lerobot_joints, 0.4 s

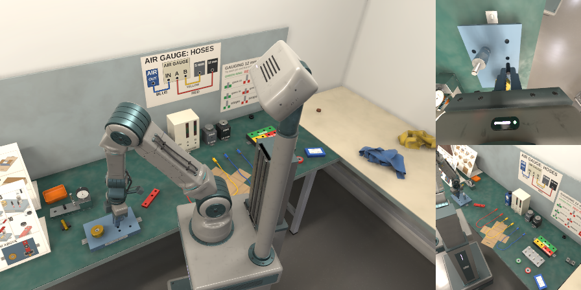R joints 4 32 -28 135 72 24 65, 405 -156 882, 18 6 -98, -32 95 0, 9. Torso joints 560. Base. Camera 246 679 1908, -22 -74 -63, -97 26 3
{"j1.pos": 4.0, "j2.pos": 31.7, "j3.pos": -28.5, "j4.pos": 135.4, "j5.pos": 71.6, "j6.pos": 24.0, "j7.pos": 65.5, "grip.pos": 8, "t1.pos": 560.5, "forward.pos": 0.0, "left.pos": 0.0, "turn_left.pos": 0.0}

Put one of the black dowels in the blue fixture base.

{"j1.pos": 3.8, "j2.pos": 32.5, "j3.pos": -28.7, "j4.pos": 135.3, "j5.pos": 73.2, "j6.pos": 24.2, "j7.pos": 63.4, "grip.pos": 0, "t1.pos": 561.2, "forward.pos": 0.0, "left.pos": 0.0, "turn_left.pos": 0.0}
